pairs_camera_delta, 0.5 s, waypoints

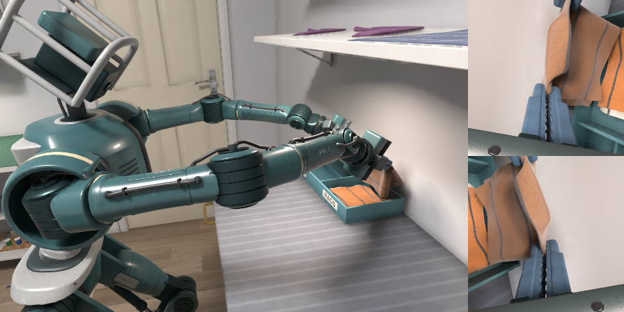R 395 20 783, 77 22 60, 45 -85 -27, 4. L 379 -19 881, 88 47 -8, -44 86 26, 4. Base. Camera 498, -7 -92 -39

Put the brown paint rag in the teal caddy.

R: position x=+17 y=+9 z=+6 rotation rx=+0.5 ry=+1.1 rz=-2.7 grip=+2 | L: position x=+17 y=+9 z=+6 rotation rx=+0.1 ry=+0.7 rz=-2.8 grip=+2 | base forward=+0 left=+0 turn_left=+0.0
